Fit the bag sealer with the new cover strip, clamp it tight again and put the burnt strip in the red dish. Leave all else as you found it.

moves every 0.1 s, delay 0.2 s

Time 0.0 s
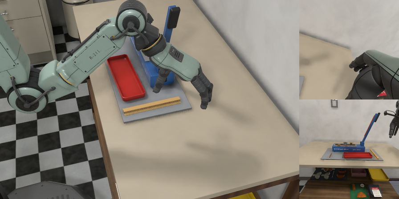C544 R524661422501600501597499476115t519487648i527625649m505626650r484626645e423652413

hold
Rm500498500
Ri497500500m500477498r500488501
Ri495500500m501448482r500451492
Ri494500499m502437455r502431465
Ri495500499m502457451r503444438
Rm502483467r504476447
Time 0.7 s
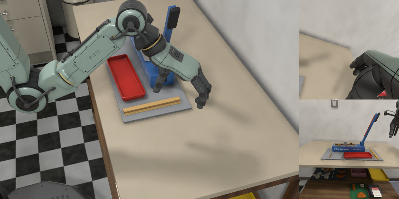C544 R524661422501600501597499476104t519487648i524625649m505596645r484604646e423652413

Rm501496487
Rm500498492r500499493
Ri500501500m500500494r500500498
R495500507502502498500t500503501i500498500
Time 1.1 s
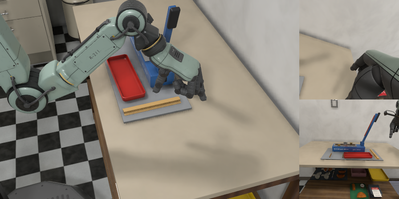C544 R524661422501600501597499476080t520487647i520620650m508553595r487549582e423652413

R487500518506506494500t500507501i500494500m500500499
R479501529509510491500t500510501i500491500
R472502538512513488500t500510500i500491500
R471502540513513487500t500510500i500491500
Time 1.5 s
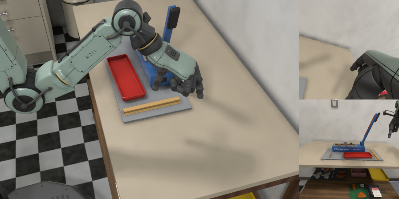C544 R523661424504600503596497474077t520489648i520618650m508553589r487549580e418653413

R473502537512512489500t500510500i500490500
R476502534511511490500t500510500i500490500
R477502533511511490500t500511500i500490500
R477503532511510490500t500511500i500490500
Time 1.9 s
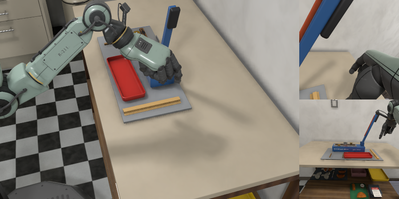C544 R510661443525595519587487452055t520504649i520604650m508552589r487549580e400654409

R478503532510510491500t500510500i500496500
R477503534510509492500t500501500i500497500
R476504536510507494500t501513498i502484497m500500498r500500498
R475506539510505496500t500501500i500498500m500500501r500499500
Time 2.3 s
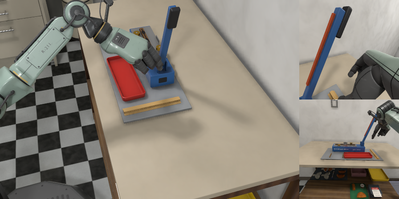C544 R500661458544586528575483436035t520518649i520592650m508552589r487549580e394654402

R473507543509502499500t499500500i499502500m500500501r500500501
R475508546506499503500t499497501i498507501
R483509549502497507500
R496509547498497511500t500501500i500501500
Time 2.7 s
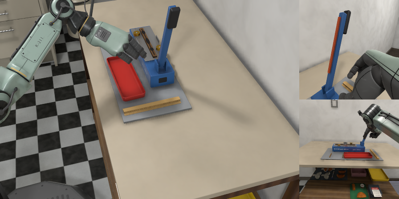C544 R489663475552577536568487428029t520522649i520588650m508552590r487548580e397654402

R514506537493499515500
R526504528490500516500
R531503524488500516500
R532502522488500516500
